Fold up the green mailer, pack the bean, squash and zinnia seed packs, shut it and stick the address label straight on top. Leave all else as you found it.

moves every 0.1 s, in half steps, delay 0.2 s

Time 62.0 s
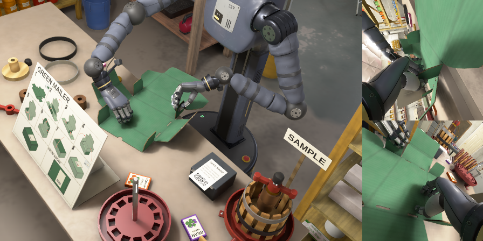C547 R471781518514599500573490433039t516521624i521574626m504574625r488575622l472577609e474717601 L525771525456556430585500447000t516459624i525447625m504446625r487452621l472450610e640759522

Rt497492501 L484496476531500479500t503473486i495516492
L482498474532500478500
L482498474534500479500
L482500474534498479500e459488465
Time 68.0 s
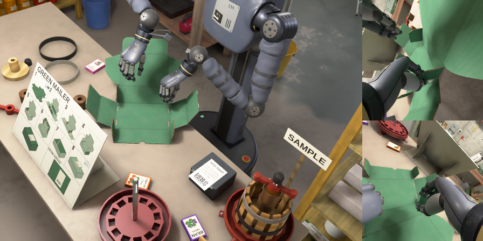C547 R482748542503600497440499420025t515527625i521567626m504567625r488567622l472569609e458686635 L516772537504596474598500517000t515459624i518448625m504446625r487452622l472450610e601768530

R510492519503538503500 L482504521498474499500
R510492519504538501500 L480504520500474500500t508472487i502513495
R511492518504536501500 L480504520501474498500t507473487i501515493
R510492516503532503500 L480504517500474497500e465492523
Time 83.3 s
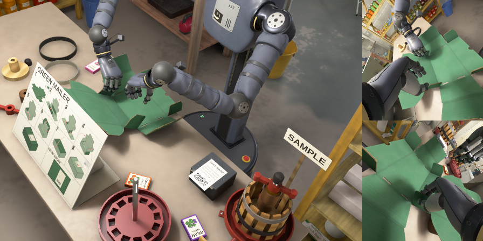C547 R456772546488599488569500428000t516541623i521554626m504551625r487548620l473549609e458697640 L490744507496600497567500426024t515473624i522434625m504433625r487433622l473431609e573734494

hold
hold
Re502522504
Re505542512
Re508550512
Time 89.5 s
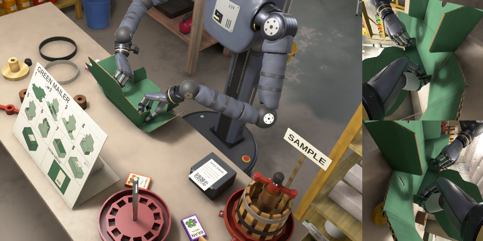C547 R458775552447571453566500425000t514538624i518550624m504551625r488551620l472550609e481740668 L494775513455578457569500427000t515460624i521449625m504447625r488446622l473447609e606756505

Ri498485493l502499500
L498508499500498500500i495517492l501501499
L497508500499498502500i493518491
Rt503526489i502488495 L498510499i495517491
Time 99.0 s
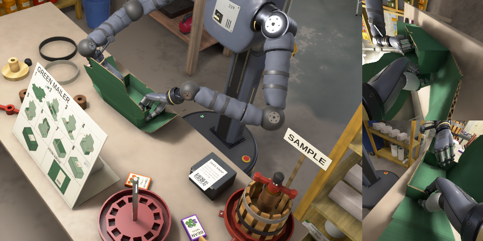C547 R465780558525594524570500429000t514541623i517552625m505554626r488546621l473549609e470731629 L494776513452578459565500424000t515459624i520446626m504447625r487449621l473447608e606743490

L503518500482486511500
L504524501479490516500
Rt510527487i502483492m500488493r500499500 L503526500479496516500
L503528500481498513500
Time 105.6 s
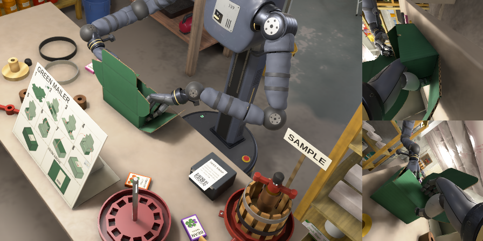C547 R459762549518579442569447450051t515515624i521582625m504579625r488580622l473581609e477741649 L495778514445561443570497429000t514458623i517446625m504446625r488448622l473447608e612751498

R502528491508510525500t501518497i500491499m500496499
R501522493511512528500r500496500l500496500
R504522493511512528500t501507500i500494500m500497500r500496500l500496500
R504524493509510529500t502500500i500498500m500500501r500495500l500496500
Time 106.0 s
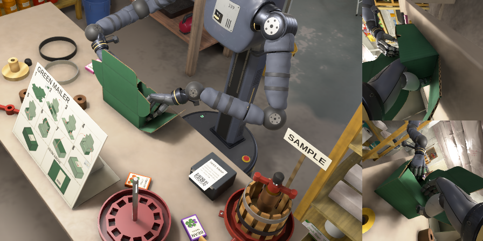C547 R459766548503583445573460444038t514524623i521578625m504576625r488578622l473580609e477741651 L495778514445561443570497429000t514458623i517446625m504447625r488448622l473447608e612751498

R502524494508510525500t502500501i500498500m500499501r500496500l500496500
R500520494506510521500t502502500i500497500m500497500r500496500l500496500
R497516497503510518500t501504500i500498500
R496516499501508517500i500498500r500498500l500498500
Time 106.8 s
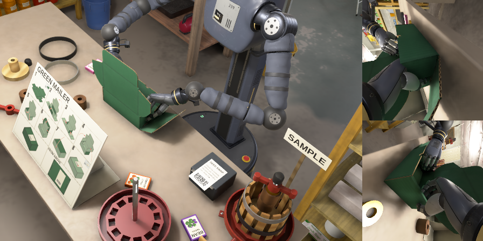C547 R458771548469582452573488433029t515529623i521574625m504571625r488569622l473571609e479741659 L495778514445561443570497429000t514458623i517445626m504447625r488448622l473447608e612751498

R489514501490498505500t501502500i500496500m500498500r500497500l500497500
R486510501489496501500
R486510501489492498500t501503500i500495500m500498500
R486508501486492498500t500504499i500494499m500497499r500498500l500498500
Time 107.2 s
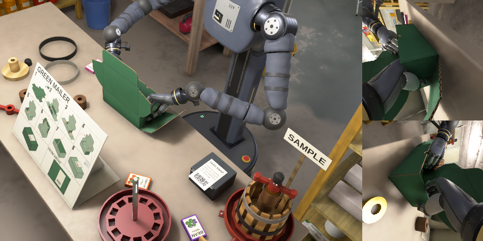C547 R457773549465577447574488434025t515531623i521573625m504570625r488567622l473569609e480742661 L495778514445561443570497429000t514458623i517445626m504447625r488448622l473447608e612751499

R490510499496502507500t500505498i499493499m500496499
R497510497507514516500t500506498i499493499r500498500l500498500
R500510497512522523500i500494499m500497499r500498499
R500512497509522523500t501505499i500494499m500497500r500498499
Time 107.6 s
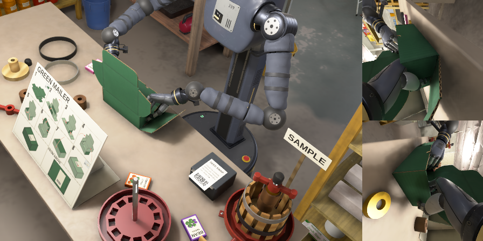C547 R456774549464573443576487436018t516536622i521570625m504568625r488565622l473567609e482743662 L495778514445561443570497429000t514458623i517445626m504447625r488448622l473447608e612751499

R497516497502514520500t501506498i500493499e507504511
R493520499495506515500t501508498m501497500
R492522501494502510500t502511496i500493499l500499500
R492522501495502509500t502512496m500497499
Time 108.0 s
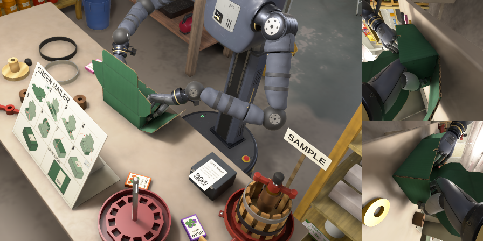C547 R457774549447567449568499427016t515535622i521568624m504566625r488563621l473566609e483743665 L495778514445561443570497429000t514458623i517445626m504447625r488448622l473447608e612751499

Rt502512496i500492499r500499500
Rt503513496i500491499m500496499
R490520499t503514495
Rt504515494i500490498r500499500
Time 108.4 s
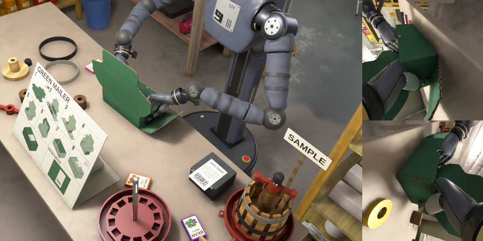C547 R457775549443562446568499427016t514536622i520568624m504566625r488562621l473565609e485744667 L495778514445561443570497429000t514458623i517445626m504447625r488448622l473447608e612751499

Rt504517494i500489498m501496499
hold
R490522499t504518492m501495498r500498500
R490528499503502500500m500495498
R490536499502502501500t504515494i501490498
R490544499t503513495m500496499r500499500
R490552499t503512496i501491498
R489560501t503511496
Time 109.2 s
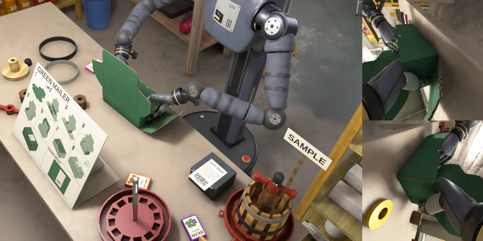C547 R457775549443561445568498427015t514536622i520568624m504565624r488562621l473565609e485744667 L495778514445561443571497429000t514458623i517445626m504446625r488448622l473447608e612751499

R489564501t504511497i501492499m501497499r500500499
R489564501i501492499
R487558502t506511497r500499500
R487558502 L500522494
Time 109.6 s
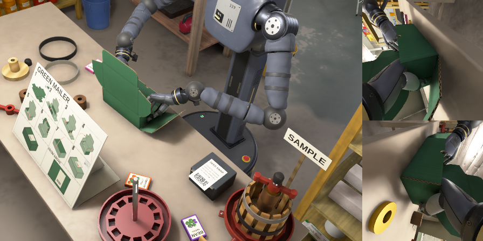C547 R457777548442559444568497427018t510534622i520569624m503566624r487562621l473565609e486745667 L496778514446561443571496429000t514458623i517445626m504446625r488448622l473447608e612751499

hold
Ri501492499
hold
R487554502t507514496i501490498
R487544502t508522492i501485497m501493499r501497499
R487530502t508524491m501493498
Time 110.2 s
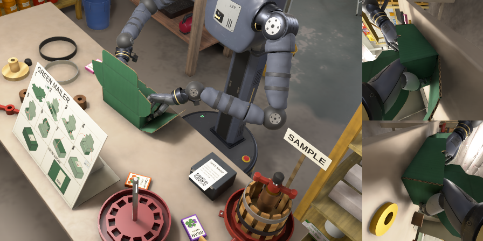C547 R457777548442560444568497427019t509534622i519569624m504566624r487563621l473565609e486745667 L496778514446561442571496429000t514458623i517445625m504446625r488448622l473447608e612752499

R487520502
R487512502i501484496
R489508501
R490506499
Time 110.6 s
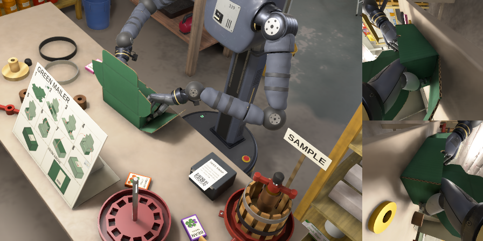C547 R457777549443561445568498427017t511535622i520569625m504566624r488563621l473565609e485745667 L495778514446561443571497429000t514458623i517445626m504446625r488448622l473447608e612752499

R492506501
R492506501
hold
hold
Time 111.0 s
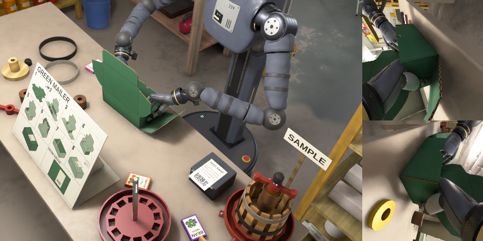C547 R457776549443562446568499427017t512536622i521569625m504566624r488563621l473565609e485744667 L495778514445561443570497429000t514458623i517445626m504446625r488448622l473447608e612752499

R492514501t504518492i500486496
R492522501t503516494i500488497m500494499
R492530501t503514495i500489498m500495499r500498499
R492538501t504513496i500490498
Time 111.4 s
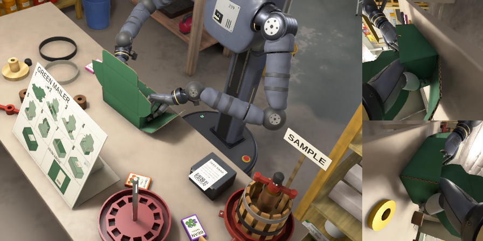C547 R457777549443561446568499427017t512536622i521569625m504566624r488563621l473565609e485744667 L495778514445561443570497429000t514458623i517445626m504446625r488448622l473447608e612751499

R490546502t505512496m500496499r500499500
R490554502i500491498
R490556502t506511496
R489558504t506511497
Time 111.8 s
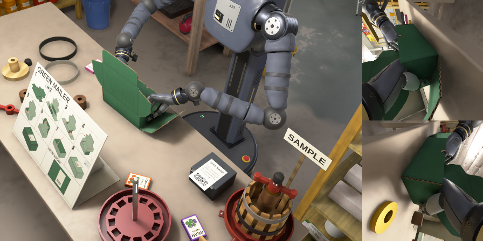C547 R457777548442559444568498427017t510535622i520568625m504566624r488563621l473565609e485745667 L496778514446561443571496429000t514458623i517445626m504446625r488448622l473447608e612751499

R489558504508500499500i501492499
hold
hold
R489544504t507514496i502490498
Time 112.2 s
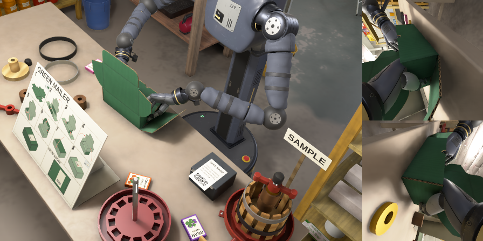C547 R457778548443560444568497427018t509534622i519568624m504566624r488563621l473565609e485745667 L496778514446561442571496429000t514458623i517445626m504446625r488448622l473447608e612752499

R489530504t508522492i501486497m501493499r500497499
R489518504t508523491i501485496m501493498
R489510504t508523491
R490506502
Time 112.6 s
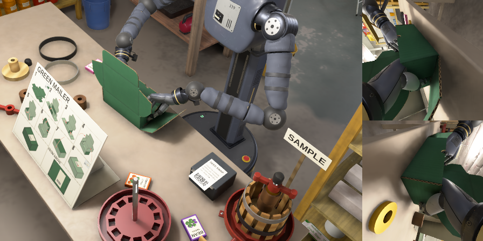C547 R457777548443561445568498427017t510535622i519569625m504566625r488563621l473565609e485745667 L496778515446561443571497429000t514458623i517445626m504447625r488448622l473447608e612752499

R490504502
R490504502
hold
R492504501
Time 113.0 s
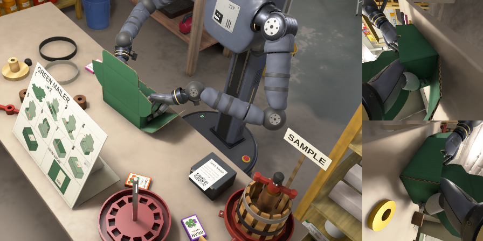C547 R457777549443561446569499427017t512536622i520569625m504566625r488563621l473565609e485744667 L496778515445561443571497429000t514458623i517445626m504447625r488448622l473447608e612752499

hold
Rt504523490i500483495m500491497l500498500
hold
R493506499t503520492i500485496m500492498
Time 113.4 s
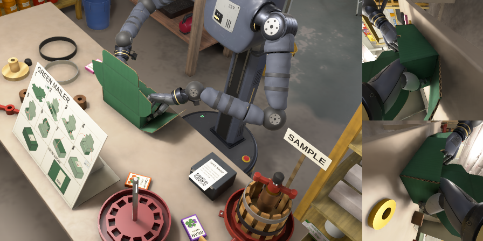C547 R456777549443561446568500427015t513537622i520568625m505566624r488563621l473565609e485744667 L495778515445561443570497429000t514458623i517445626m504447625r488448622l473447608e612752499

R493512499t503517493i500488497m500493498
R493520499t503515495i500490498m500494499
R493528502t502514495i500491498m500495499
R493536502t503513496i500492498r500498500
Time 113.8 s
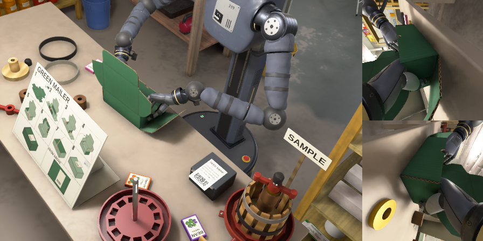C547 R456777549442561446568499427013t512537622i521566625m504565624r488562621l473563609e485744667 L496778515445561443570497429000t514458623i517445626m504447625r488448622l473447608e612752499

R492548501t505512496m500496499r500499500
R492558501
R490562502t506512496
R492564503
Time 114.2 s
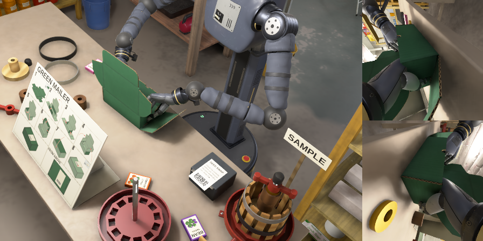C547 R457777548442560445568498427014t511536622i520565624m504564624r487562621l473563609e485744667 L496778515446561443571496429000t514458623i517445626m504446625r488448622l473447608e612751499

Rt506511497
Ri501493499
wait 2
R492546501503498503500t507519493i500489497m501494499r501498500
R491530498503494503500t508523490i500486496m501493498r501497499
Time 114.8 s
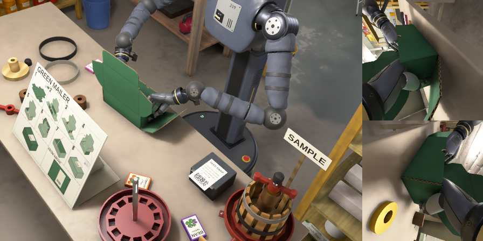C547 R457778548443561445568498427014t510536622i520566625m504564624r487562621l473563609e485744666 L496778515446561442571497430000t514458623i517445626m504447625r488448622l473447608e612752499

R490518499501492498500t508524490i500485496m501492498
R490510499500490494500r500497499
R489506501498488490500
R489502501498486487500i500486495
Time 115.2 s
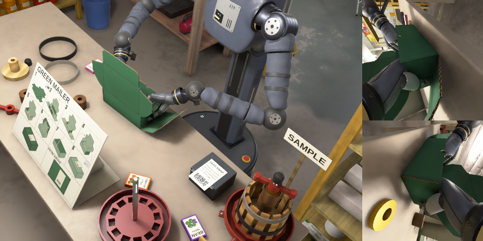C547 R457777548446563444571498429013t511536622i520565625m504564624r488562621l473563609e483743667 L496778515445561443571497429000t514457623i517445626m504447625r488449622l473447608e612752499

R490502499497484485500
R490502499497484485500
R490502499496486486500
R493502499495488488500
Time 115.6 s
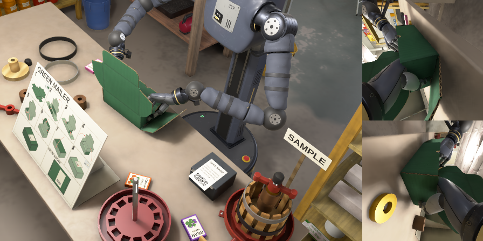C547 R456777548456566439576491436011t512538622i520564625m505563625r488562621l473563609e481741666 L496778515445561443570497429000t514457623i517445626m504447625r488449622l473447608e612752499

R493502499497492492500t504521491m500492497r500496499
hold
hold
R493502499498494493500
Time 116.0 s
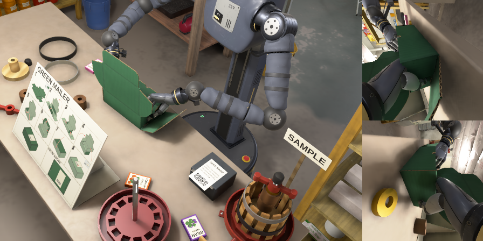C547 R456777548466568435580484442009t513539622i520563625m505563625r488562621l473563609e481742664 L496778515445561443570497429000t514457623i517445626m504447625r488449622l473447608e612752499

R490502499498490487500
R489504501497488485500l500498499
R489504501499488483500
R490504499499492483500t504518492m500492496r501494498
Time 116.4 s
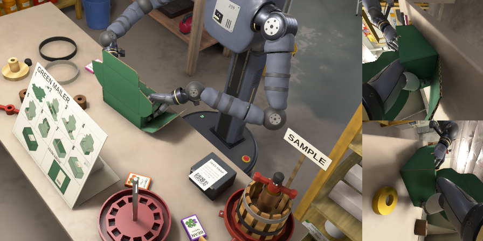C547 R456777549470569434581481444008t512540621i520563624m504563625r488562621l473564610e481742663 L496778515445561443570497429000t514457623i517445626m504447625r488449622l473447608e612752499

R489504501500492484500
hold
Rt505520492i500490497m500494497r500496499l501498500
hold
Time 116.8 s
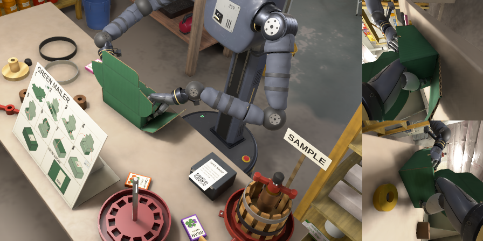C547 R455777548480571432582474449008t511539621i520562624m504562625r488562621l472564609e480743659 L496778515445561443571497429000t514457623i517445626m504447625r488449622l473447608e612752499

hold
R497504500505502497500t502510496i500495498m500497498r500498499l500499500
R503502497514508499500t500501500i500499500m500499500r501500500
R508502497524512497500t500498500i500501500m500501500r500501500l500501500
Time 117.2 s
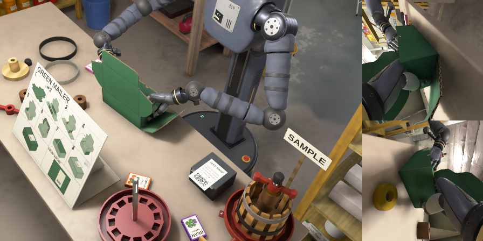C547 R455777548480571433582474449008t511539621i520562624m504562625r488562621l473565609e480742659 L495778515446561443571497429000t514457623i517445626m504447625r488449622l473447608e612752499

R513504498530514496500t500497500i500502500m500502500r500502500l500503500
R514506499532514496500t501497500i500503500m500503500r500503500l500504500
R513506498534514497500r500503500
R511506499533514499500t502500500i500499500
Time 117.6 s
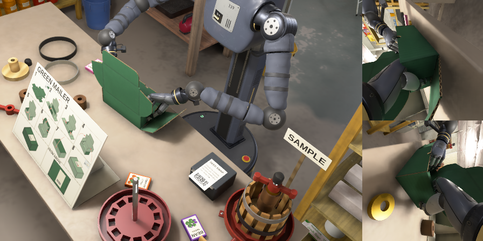C547 R457778549473582449576485437014t510535622i520564624m504564625r488564621l473566609e477738660 L495778515445561443570497429000t514457623i517445626m504447625r488449621l473447608e612752499

R510506501531512500500
R506504500520506501500
Rt502502500i500499500
R498502499501500498500t502503499
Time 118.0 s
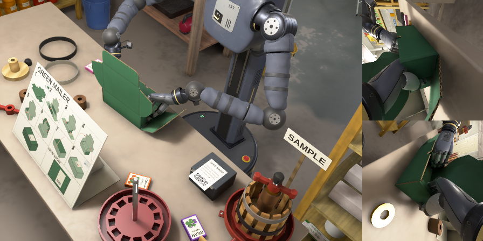C547 R459779550469591472570501428017t510533622i520564624m504566625r488567621l473568609e472734656 L495778515445561443570497429000t514457623i517445626m504447625r488449621l473447608e612752499

Rt505495502i501500501m500496500r500497500l500496500
Ri501499501r500496500l500495500
Ri500498501m500496500l500495500
Ri500496500m500495500r500496500l500495500
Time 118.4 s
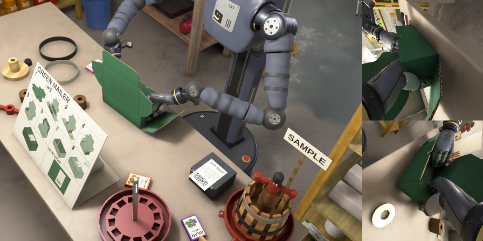C547 R459779551470591473570502428018t513531623i521564625m504564625r488565621l473566609e472733655 L495778515445561443570497429000t514457623i517445626m504447625r488449621l473447608e612752499

Ri500495500r500496500l500495500
Ri500495500m501500500r500496500l500495500
Ri500499500m501499500r500495500l500496500
Rt501508498i500497498m500497499r500495500
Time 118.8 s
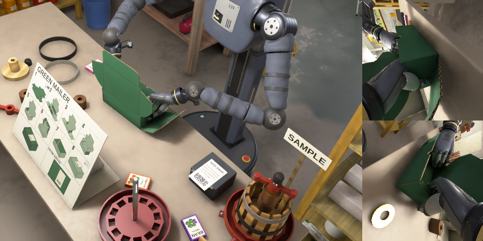C547 R460779551470591473570502428017t515528624i521560626m503560626r488560621l473560609e472733655 L495778515445561443570497429000t514457623i517445626m504447625r488449621l473447608e612752499

Rt502519495i499491496m500494498r500498499
Rt503528489i499486494m500492496r500496498
Rt503527489i499486494m501492496r501495498
R496502499497498495500i499486494m501491496r501496498l500497499
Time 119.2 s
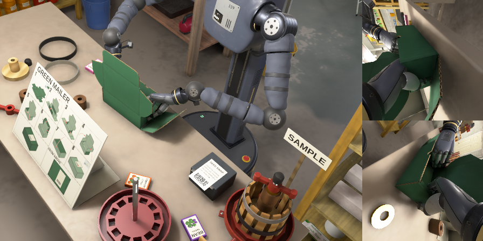C547 R460779550470591473570502428011t516533623i521558625m504559625r487559622l473557609e472733655 L495778515445561443570497429000t514457623i517445626m504447625r488449621l473447608e612752499

R497500500492496491500t503522491i500488496r501496499l500496499
R496500502492496491500t503523491i500488496m500493498
R493500502491496492500l501496499
R492500501489496491500m500493497
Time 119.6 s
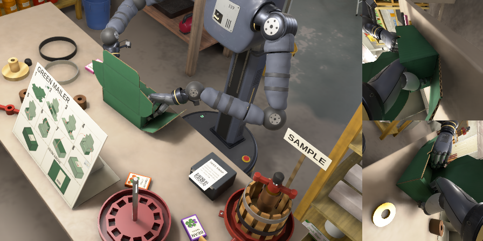C547 R459779551474591469571497430004t516536622i521555624m505556624r488557621l472557609e472733656 L495778515445561443570497429000t514457623i517445626m504447625r488449621l473447608e612752499

R492500501489496491500r500495498l501495498
hold
hold
R494500498498502499500
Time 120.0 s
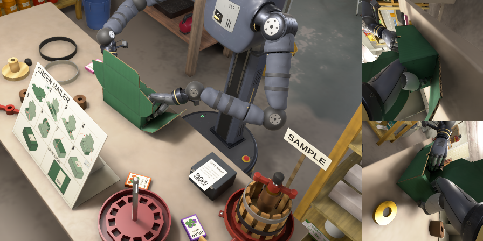C547 R459779551481591462574488434004t516537623i521555625m504556625r488558622l473559610e473735657 L496778515445561443570497429000t514457623i517445626m504446625r488449621l473447608e612752499

hold
hold
R494500498492504512500t501517494i499490496m500494497l501495499
R494500495485506524500t501513495i499492497r500496498
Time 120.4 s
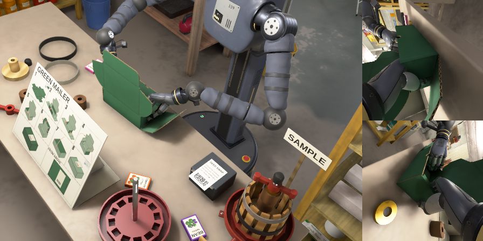C547 R459779551481591462574488434004t516537623i521555625m504556625r488557622l473559610e474735657 L495778515445561443570497429000t514457623i517445626m504446625r488449621l473447608e612752499

R492500493481508528500t500510497i499494498m500495498
R491502492480508530500t500508497i499495498r500496499
R489502491481508528500t500507498i500496498m500495497e512504526
R487500491482508527500t499506498m500495497l502495498
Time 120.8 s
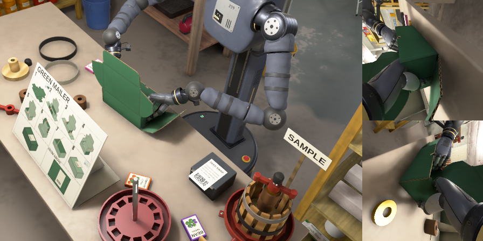C547 R459779550466583455574494433005t516536623i521555625m504557625r487558622l472559610e475736661 L496778515445561443570497429000t514457623i517445626m504447625r488449621l473447608e612752499

R487502491483508525500t499505499i500497499r501495498
R487506494483508523500
R488510495487506515500t498505499l502497499
R488516495t498504499l501497499
